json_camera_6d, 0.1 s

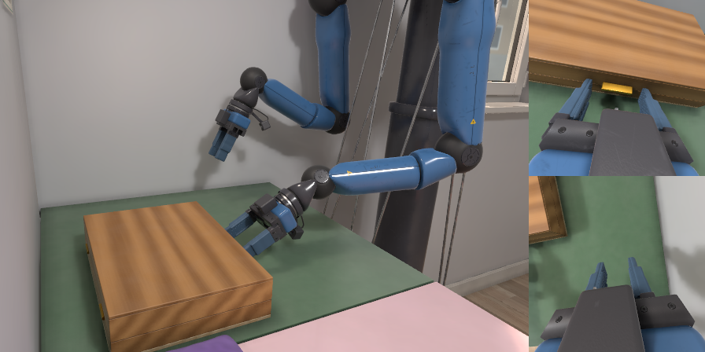R -129 -61 1105, -45 89 4, -47 -27 84, 38. L -59 138 810, -79 56 -25, -47 -28 84, 80. Base. Camera 410, 5 -96 -29
{"right": {"position": [-0.129, -0.061, 1.105], "rotation": [-0.762, -0.355, -0.541, -0.468, -0.274, 0.840], "gripper": 0.038}, "left": {"position": [-0.059, 0.138, 0.810], "rotation": [-0.400, -0.779, -0.483, -0.470, -0.278, 0.838], "gripper": 0.080}, "base": [0.000, 0.000, 0.000]}

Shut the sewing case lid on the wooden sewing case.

{"right": {"position": [-0.129, -0.061, 1.105], "rotation": [-0.762, -0.355, -0.541, -0.468, -0.274, 0.840], "gripper": 0.038}, "left": {"position": [-0.055, 0.137, 0.810], "rotation": [-0.400, -0.779, -0.483, -0.469, -0.278, 0.838], "gripper": 0.080}, "base": [0.000, 0.000, 0.000]}
